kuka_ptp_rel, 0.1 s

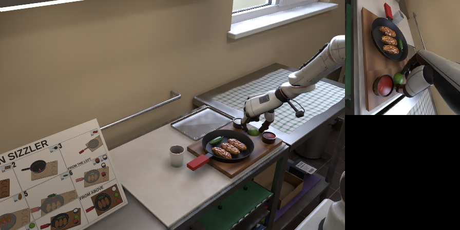R joints 40 22 110 -109 -49 58, 578 -275 58, 22 -24 -95, 71 71 -1, 24, tips 22 36 177, 21 99 178, 9 64 89, -15 61 79, -31 59 72. Torso joints 529. Base. Camera -54 759 798, 64 -58 -50, -67 -75 0

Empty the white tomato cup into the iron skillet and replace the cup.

PTP_REL {A1 0.03, A2 -0.23, A3 0.00, A4 -0.17, A5 -0.17, A6 0.32}
GRIP(31.0)
SET_middle({middle_x 0.0, middle_y -0.7, middle_z 3.7})
SET_ring({ring_x 0.0, ring_y -0.7, ring_z 2.3})
SET_little({little_x 0.4, little_y -0.7, little_z 1.8})
